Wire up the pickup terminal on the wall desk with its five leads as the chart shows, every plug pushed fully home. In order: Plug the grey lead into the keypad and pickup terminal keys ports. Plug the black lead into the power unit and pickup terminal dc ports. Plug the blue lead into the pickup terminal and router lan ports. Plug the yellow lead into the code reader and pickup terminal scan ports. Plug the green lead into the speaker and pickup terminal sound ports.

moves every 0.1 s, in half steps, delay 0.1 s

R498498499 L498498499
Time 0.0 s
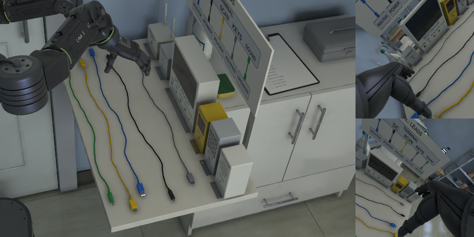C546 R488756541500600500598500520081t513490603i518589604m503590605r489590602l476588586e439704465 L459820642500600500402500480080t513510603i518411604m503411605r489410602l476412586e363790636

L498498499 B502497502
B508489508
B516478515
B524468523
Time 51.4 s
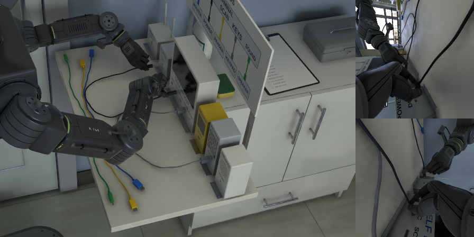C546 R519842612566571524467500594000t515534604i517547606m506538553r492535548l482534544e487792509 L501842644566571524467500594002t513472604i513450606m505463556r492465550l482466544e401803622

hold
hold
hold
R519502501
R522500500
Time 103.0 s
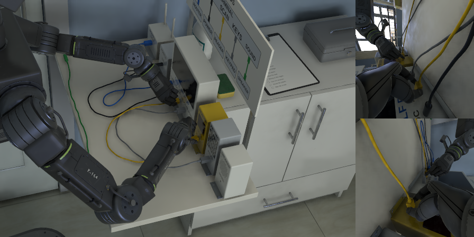C546 R542842562566572523463504593004t515527604i514551605m506538553r492537548l482535543e490802467 L526842603565572526468495595004t514473604i513450605m506463553r492464547l482465543e420799618

R528504502495502497500 L527502517506498502500
R526504501t501529486 L526502518t502470485i506531482
L525502517
R524504500
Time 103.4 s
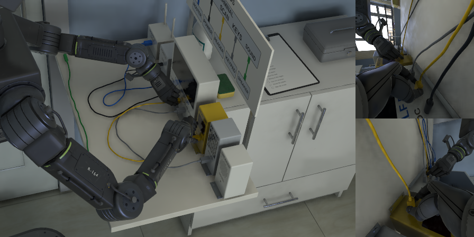C546 R543842563567571521463507593003t517529603i513552606m506538553r492537548l482535543e491802468 L528842604564572528468492594004t516472604i514449605m506463553r492464547l482465543e422798617

hold
hold
hold
R516504499t499514494i503481493 L511502508t499486495i503519493
R510502500t499500500i500499500 L507502505t500501500i500501500
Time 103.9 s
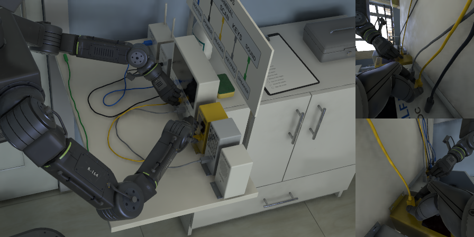C546 R544842563567571521463507593002t518530603i513553606m506538553r492537548l482535543e491801469 L528842604564572528468491594002t518470603i513448606m506463553r492464547l482465543e423798617

R503502500t500499500i500501500 L502500501i500499500
R494498498t499498500i499501499 L492496497t499502500
R481482492t500498500i499501500 L476478488500500500500t499502500i500499499
R468466487t500498500i499502500 L459456486t500503500i500499499
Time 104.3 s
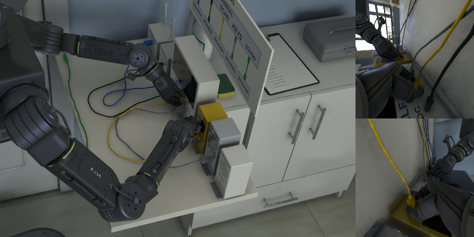C546 R544842563567571520464507593006t518528603i514556606m506538553r492537548l482535543e490802468 L529842604564572529467491594006t518473603i513445606m506463553r492464547l482465543e422798618

R455448481t498493501i499505500m500499503r500498502l500500501 L439442489501498498500t498507501i500494500m500501503r500502502l500501502
R445444474500502500500t497493501i500504499m500499506r500499503l501498503 L424440500501492498500t497507501i500495500m500500505r500502503
R435456464500512500500t496494501i500502500m500498506r500498505l500498504 L406458522500482500500t496505501i500497500m499500506r500502506l501502505
R427470451500524500500t497496501m500500505l500499502 L393476545498474499500t497503501m499500505l500501502
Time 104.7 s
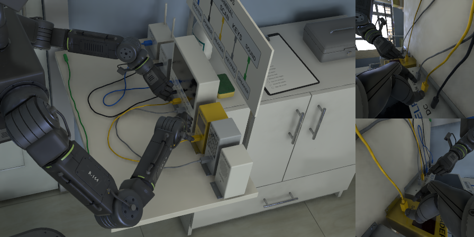C546 R537834560567571520464507593014t516522604i513560605m506536557r492535550l482534545e489802463 L519833603563571531465491593014t516479604i513440606m506463557r492466549l482466545e414798622

R416484439501534498500m499500504l500500501 L383492559498468499500m500500504
R410492430501540498500t499499500r500500502l500500501 L377496567500466497500t499501500r500500502l500500501
R406496424501542498500t499500500 L374498568500464497500t499500500m500500502r500500502l500500502e368480517
R406498424501544498500r500500502l500500501 L374498568500464497500e370472511
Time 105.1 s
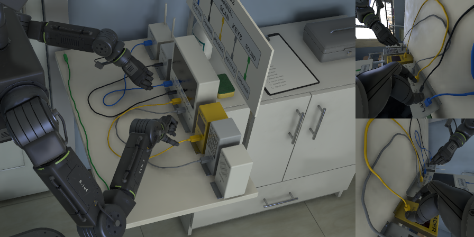C546 R524832550570571509481507598016t513519605i513560606m505536562r492534553l482533547e479807455 L501832613558571541450492586017t513481604i513440605m506463561r492466554l482467547e395796628

R408500423501544498500l501500501e384538467 L376500569500464497500e373464506
R408502423501544498500l501500502 L377500570500464497500l501500501e378454503
R408502423501544498500r500500501 L376500572501464498500l501501502e382448498
R408502423501544498500 L377500570500464500500l501500501e386444491
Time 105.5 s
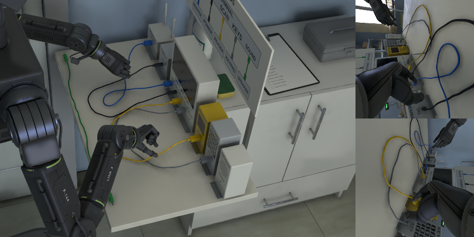C546 R510832538570571493504506600016t513519605i513560606m505536562r492534555l482533549e462813449 L481832625550570551434494574016t513481604i513440605m505463562r492466555l482467549e375791630

R408500423501544498500l500500501 L377500570500464500500l500500501e391446482
R408500423501544498500 L377500570501464498500e394450470
R408502426501544498500e348490484 L376500572501464498500e397460455
R413504429501544498500e341482493 L377500570501464498500
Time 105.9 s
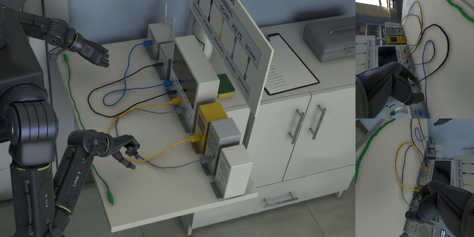C546 R495832526567571478527504596016t513519605i513560606m505536562r492534555l482533550e442815444 L462832636540570559421495561016t513481604i513440605m505463562r492466555l482467550e357782628

R433506446501544498500e347482520 L380502570501462498500
R456508465500544497500e367486546 L388506566501460498500
R477508481500544497500e395494563 L413508551501456498500
R486510488500544497500 L441508535500452500500
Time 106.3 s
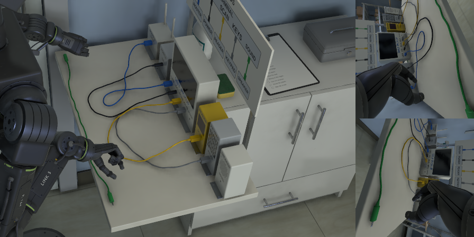C546 R485832517561570464549503587016t513519605i513560606m505536562r492534555l482533550e419812445 L443832647529570565410497544016t513481604i513440605m505463562r492466555l482467550e342777619

R490510490501542498500 L465508522500450500500
R490510490503542500500 L475508514501448498500
R490510490503542500500 L480510511501448498500
R490510490501542498500 L480510511500450497500
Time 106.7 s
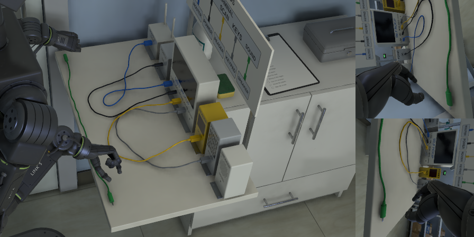C546 R483834515552570451568502574016t513519605i513560606m505536562r492534555l482533550e408812455 L436833652512570570402498519016t513481604i513440605m505463562r492466555l482467550e339788605

R490510493501542498500 L482512512500450497500
R491510491501540498500e488504548 L482512512500452497500
R493508493501536498500e501508537 L485510511500456497500
R495506494500530500500e509508526 L487508508500464500500
